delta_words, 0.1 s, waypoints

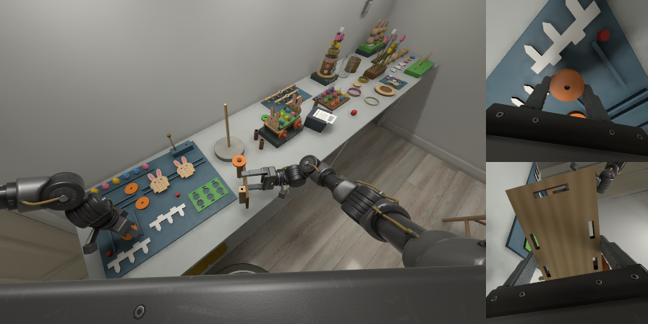R 7 630 366, -99 0 -11, 0 -100 -1, 99. L -420 685 188, 0 100 0, -95 0 32, 55. Base. Camera 749, 0 81 59, 100 0 0

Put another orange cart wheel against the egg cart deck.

R right 1 tipaway 0 close 10 L right 38 up 15 away 12 tipnear 1 cw 6 close 9 B500500500
